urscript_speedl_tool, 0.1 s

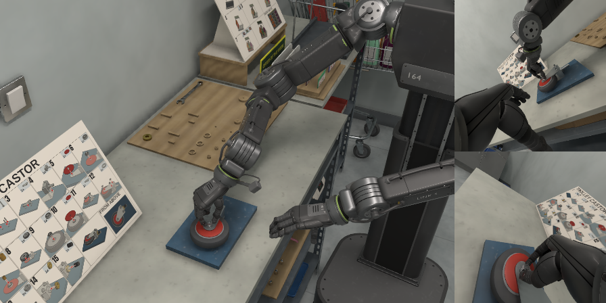R -45 867 846, 0 100 0, -90 0 -44, 5, tips 14 27 105, 13 51 106, 5 38 59, -8 34 52, -18 34 48. L 152 822 761, -29 96 3, 95 29 -11, 81, tips 13 10 103, 18 -89 104, 3 -90 105, -11 -90 102, -24 -88 86. Base. Camera 938, 0 61 79, 100 0 0

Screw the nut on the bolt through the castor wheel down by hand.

speedl(in_tool([0.000, 0.000, 0.000, 0.00, 0.00, 0.00]), a=5) # right
rq_move(227) # right
set_thumb([-0.035, -0.001, -0.008]) # right
set_index([0.029, 0.003, -0.008]) # right
set_middle([0.000, 0.000, 0.000]) # right
set_ring([0.000, 0.000, 0.000]) # right
set_little([0.000, 0.000, 0.000]) # right
speedl(in_tool([0.000, 0.000, 0.000, 0.00, 0.00, 0.00]), a=5) # left
rq_move(0) # left
set_thumb([0.000, 0.000, 0.000]) # left
set_index([0.000, 0.000, 0.000]) # left
set_middle([0.000, 0.000, 0.000]) # left
set_ring([0.000, 0.000, 0.000]) # left
set_little([0.000, 0.000, 0.000]) # left
set_base([0.000, 0.000, 0.00])
